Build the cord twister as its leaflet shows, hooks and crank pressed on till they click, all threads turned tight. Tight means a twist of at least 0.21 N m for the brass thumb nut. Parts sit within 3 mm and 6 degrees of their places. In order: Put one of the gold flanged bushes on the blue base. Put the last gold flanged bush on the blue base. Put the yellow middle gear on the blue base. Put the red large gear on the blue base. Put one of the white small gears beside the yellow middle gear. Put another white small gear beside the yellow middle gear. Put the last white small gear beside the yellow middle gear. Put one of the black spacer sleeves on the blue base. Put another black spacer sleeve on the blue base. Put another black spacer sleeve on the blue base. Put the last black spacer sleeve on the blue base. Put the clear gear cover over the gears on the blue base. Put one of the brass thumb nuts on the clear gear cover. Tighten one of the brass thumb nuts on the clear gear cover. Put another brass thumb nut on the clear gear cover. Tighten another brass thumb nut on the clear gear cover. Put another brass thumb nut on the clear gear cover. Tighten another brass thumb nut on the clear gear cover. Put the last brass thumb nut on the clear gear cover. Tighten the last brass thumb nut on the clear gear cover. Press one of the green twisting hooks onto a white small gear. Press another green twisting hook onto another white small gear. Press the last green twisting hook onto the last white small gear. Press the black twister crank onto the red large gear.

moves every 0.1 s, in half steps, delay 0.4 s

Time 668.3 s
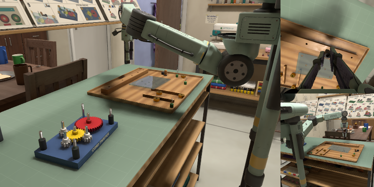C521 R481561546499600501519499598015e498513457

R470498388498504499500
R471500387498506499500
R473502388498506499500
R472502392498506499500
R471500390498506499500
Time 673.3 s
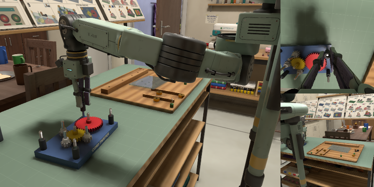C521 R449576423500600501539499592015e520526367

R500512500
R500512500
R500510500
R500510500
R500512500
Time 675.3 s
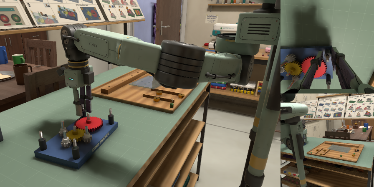C521 R449581423499600500539500592026e520528367

R500484500
R500494500
hold
hold
B500501500
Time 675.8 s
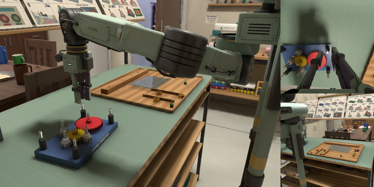C521 R449570423499600500539500592026e521523368

B501505500
B502512500
B503519500
B503524499
B504528499
B504533499
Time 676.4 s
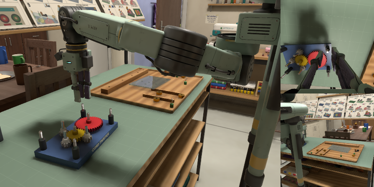C521 R449569422499600500539500592026e519523366

B505537500
B506540500
B506541499
B506541499
B506541499
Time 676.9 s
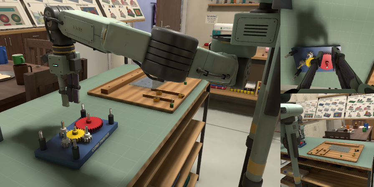C521 R439569408499600500539500592026e510523353

B506540500
B505538499
B505535499
B504532499
B504528500
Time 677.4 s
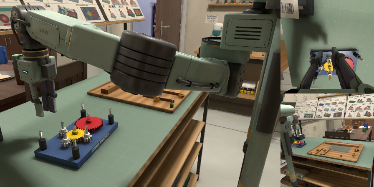C521 R427570392499600500539500592026e496523336

B503523500
B503518500
B502511500
hold
hold
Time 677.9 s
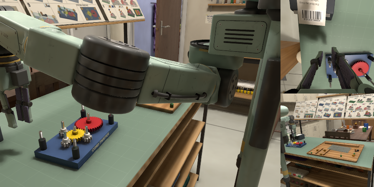C521 R416570379499600500539500592026e487523323

hold
hold
hold
R527490501502508497500
R557480501506516492493
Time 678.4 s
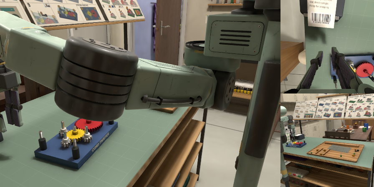C521 R414569376499600500539500592026e485523321

R582470502510524487500
R593466504512528484500
R604462506512530481500e541484476
R603460511510528480500e543468483
R601456517510526477500e530474490
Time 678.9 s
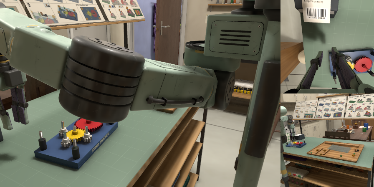C521 R424566376504600504548494587021e490522317

R602454525511526473500e516486495
R596454533510524470500
R594452542512522469500
R587452551510518467500
R581452562510514465500
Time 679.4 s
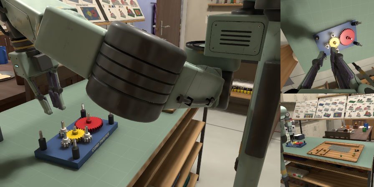C521 R449556379521597510565479573019e499518312

R572454573509510462500
R566456581509506462500
R557462589509502462500e448502541
R549468593509498462500
R540476599511494463500
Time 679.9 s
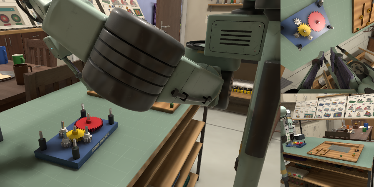C521 R472544392549587512567454559019e494515317

R534482604511490463500
R527492606511486463500e453520542
R523502611512482464500e454526540
R518514607513480470500e459536534
R514522609514476473500e461544531
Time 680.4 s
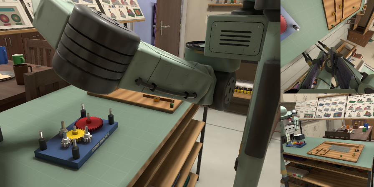C521 R485535416574565519548431554019e480516328

R510534606513474477500e466548527
R506542603515474481500e470550522
R506550598515472487500e474554520
R508556595516472489500e478552519
R508562592515472497500
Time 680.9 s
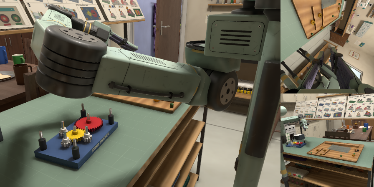C521 R491539448584537540514415550019e469525339

R506568590514470501500
R507572586515472507500
R511574584515472514500
R512572583513472520500
R515574579511474521500
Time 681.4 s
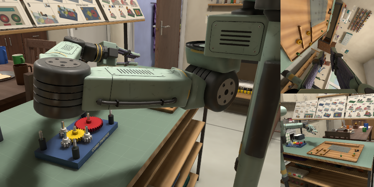C521 R493552470576525560498409541019e463538345

R514572577510476526500
R513566568509480527500
R511558549507486520500
R505552529505490514500
R502540514
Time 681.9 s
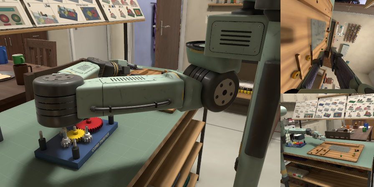C521 R496571492557526578503404529019e458545356

R501524506
R499510502
R500504500
hold
hold
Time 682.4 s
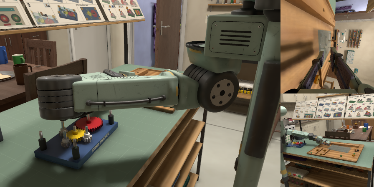C521 R498584502546529584514404525019e456547363

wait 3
R500502500
R500506503
R500510503
R502510501
R502510501
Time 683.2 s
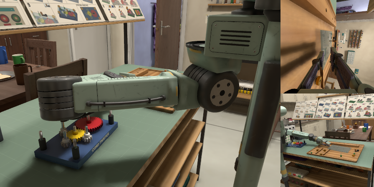C521 R498585502545529584514404526019e456547363

R502510501
R500512503
R500512503
R500510500
R500508500
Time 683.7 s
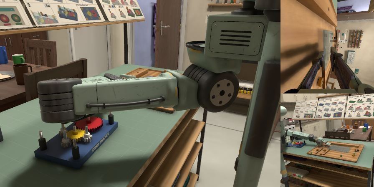C521 R498588502545529584514404526019e455549364

R500506500
R500500500
hold
hold
hold
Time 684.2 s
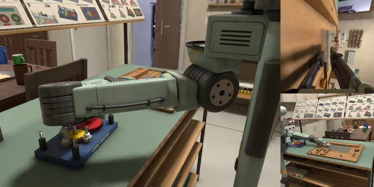C521 R498590502545529584514404525018e455551364

R500500500
hold
R502500501
R505500506
R506500512499500502500
R508502516
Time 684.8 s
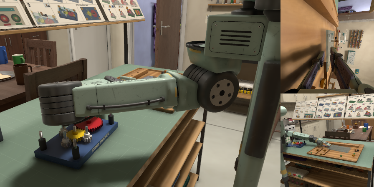C521 R498590502545529584514404525018e455551364

R509502515
R507500513
R504500511
hold
hold
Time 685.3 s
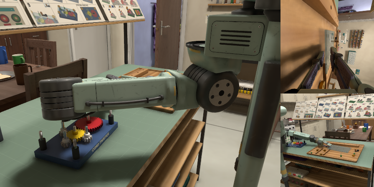C521 R500590505545530584514405526018e455549368

R502502501500500500481
hold
R500500500
hold
hold
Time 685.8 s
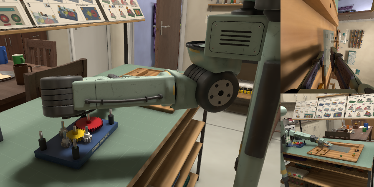C521 R500590507545530584514405526017e454549369

R500500500
hold
hold
R500496500
R502474504
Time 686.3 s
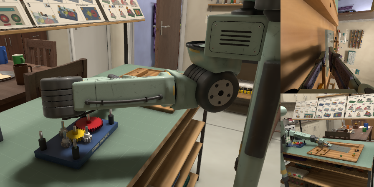C521 R501590507545529584514404525008e454550369

R504450508
R507436510496500502500
R507432508496500502500
R497436490
R486444466498500496500
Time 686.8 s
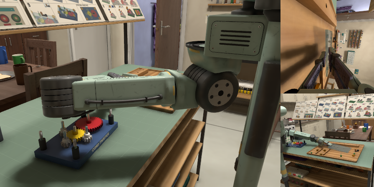C521 R501582508545529584514404525006e454546370

R473464434500500490500
R465480408500500487500
R459490396500498487500
R460492394500498490500
R461494397500498493500
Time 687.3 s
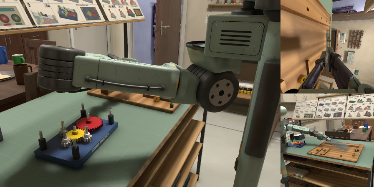C521 R499569501546531583512405529006e457532363

R456494396501498496500
R458496397501498498500
R458496397502496501500
R456496396502496504500
R456496396501498506500
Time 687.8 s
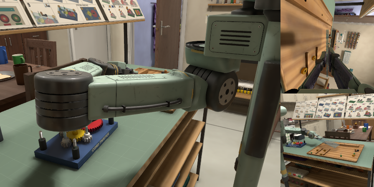C521 R488567473546529584505405531006e470539333

R455494395501498506500
R458492397502498504500
R456492396504500501500
R458492397506500499500
R458494397508500496500
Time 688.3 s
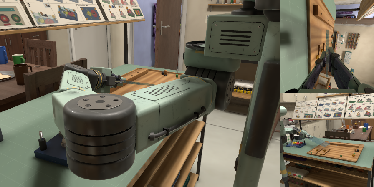C521 R477566446543532585508405532006e490541312

R458494397509500495500
R457498399513500493500e540532480
R455500397515498494500
R455504397518496493500
R454506396518494493500
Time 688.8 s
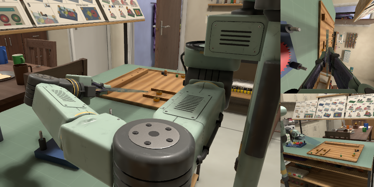C521 R466564417543528586507404528006e505547303

R454512396519494495500
R454514399520492497500e513540500
R458514404521492499500e506534502
R460514414518492499500
R468524433516494499500
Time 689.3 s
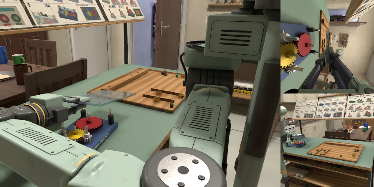C521 R454565390541514590501401515006e512557300

R477532455513496500500
R489530479508498499500
R495522494
hold
R500504500
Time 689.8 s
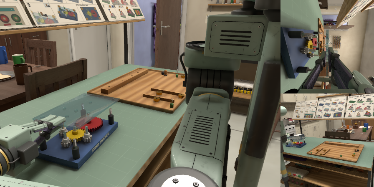C521 R445571369535501594500400501006e513565301

R500500500
hold
hold
R500500500503500500500
hold
hold
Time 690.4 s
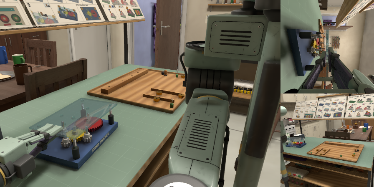C521 R444574368535500594500400500006e512567302

R500498500
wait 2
R499504502
R499508502504500498500
R500510503
R500510503
R499508502
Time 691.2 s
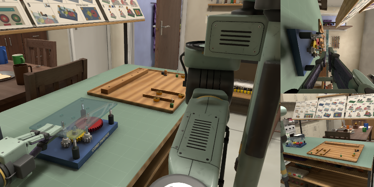C521 R444574369535499594500400499006e512567302

R500510500
R500510500
R500510500
R500510500
R500510500
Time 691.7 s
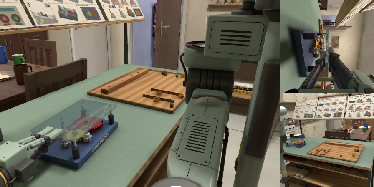C521 R444577369535498594499400498006e512569303

R500508500
R500508500
R500510500
R502510501
R502510501
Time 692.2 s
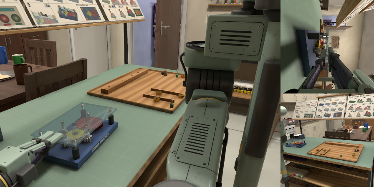C521 R444580369535498594499400498006e512571303

R500510500
R498510499
R500506500
hold
R501500498
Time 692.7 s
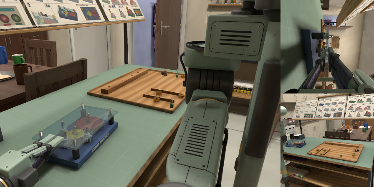C521 R444582369535498594499400498006e512572304

hold
R500500500
R500500500500500500510
R500500500500500500508
hold
hold
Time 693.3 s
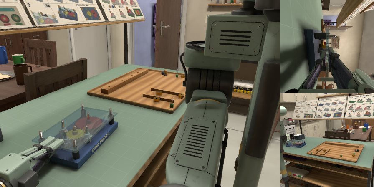C521 R444583369535498594499400498006e512573304

R500500497
R495498481
R493490470499502502500
R509468489496512505500e485466496
R529446522494524508500
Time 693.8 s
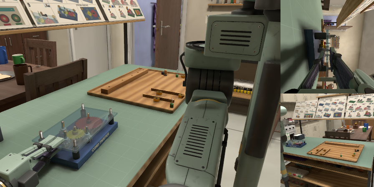C521 R444583369535498594499400498014e512573304

R543430546491532511500
R550424553491534511530
R550424556491536511500
R547430554491536511500
R547434557493536512500
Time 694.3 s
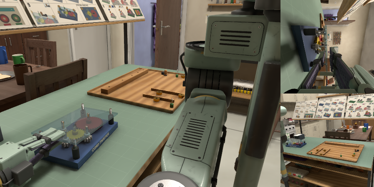C521 R448573370548504587505400502014e508564303

R550438563496536512500e456456521
R547440574500536513500e450458525
R538448569503534512500e447464533
R530462563505534514500
R524474567505534514500
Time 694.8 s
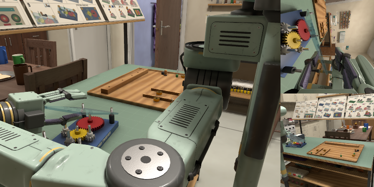C521 R462556385575521563519402510051e499551306

R520492569503532515500
R514502567505530516506
R520522573504534518500e438496561
R523540581500536523500
R524552587499538527500
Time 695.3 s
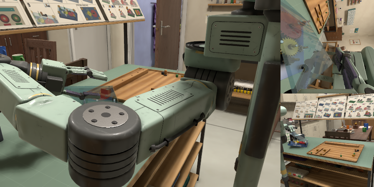C521 R468552399586533539533406505047e484544316

R529556590499540527500
R535554590500538530500
R536550588502536534500
R535546585504532538500e459478580
R536550594506532548500
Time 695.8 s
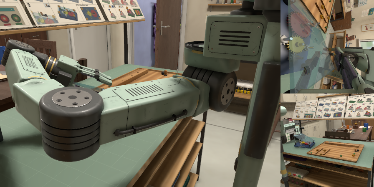C521 R470562417586548517549413494045e469544333

R547546599508534552490
R556538598506536545497
R558532592504532541500
R562528596504528541500
R567522597507524543500
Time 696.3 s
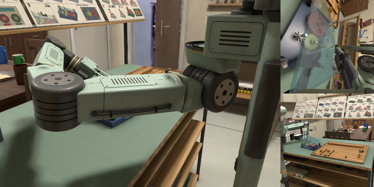C521 R477572438573568499567429479042e459541353

R502502501500500503500
R502500501
hold
hold
hold
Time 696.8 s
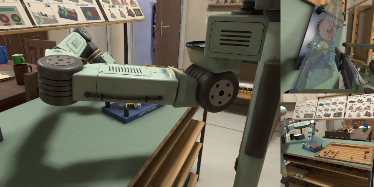C521 R483573449567573488567433469042e455539367

hold
R499502502
R497502500
R496502499502500507500
R494502501502500501500
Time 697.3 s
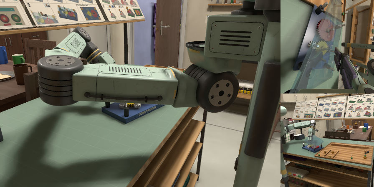C521 R483573449566574489569434469044e455538367

R492500501501500496500
R492498501500498493500
R490498500499498492500
R490498500497498490500
R490498503499498489500
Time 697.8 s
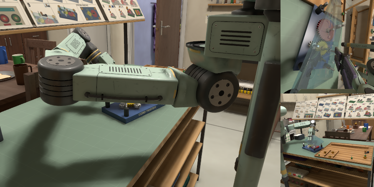C521 R482574449568572488567432469045e455539368

R493498502497498488500
R496500502497498490500
hold
hold
R500500500500500500500
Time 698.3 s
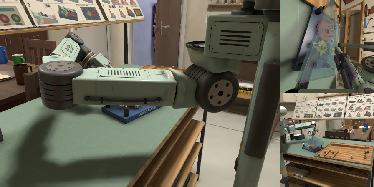C521 R480573450576564487559424472044e454543370

R500500500498500496500
R497498500497498490500
R496498502497496488500
R497500500495496486500
R497500500495498486500
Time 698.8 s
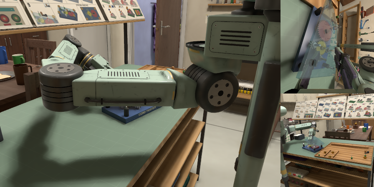C521 R480573450578561487557422474044e454544370

R496498502495498486500
R493500502497496488500
R493500502499496492500
R492500501499494494500
R490500503499494494500
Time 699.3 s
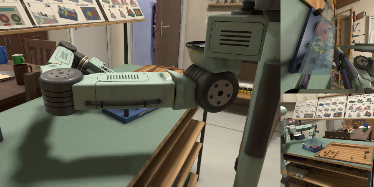C521 R479573450585551487548415478044e454548372

R488500503498494496500
R489500504500494497500
R490500503500494497500
R489502501500494497500
R489502501500494497500
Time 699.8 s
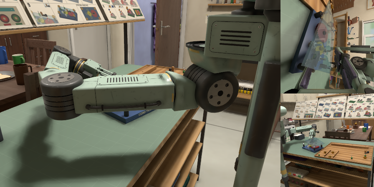C521 R476573451589545491543412482044e454550372

R489500504500494497500
R489500504500494497500
R488500503501494496500
R489500501501494496500
R492500501500494497500
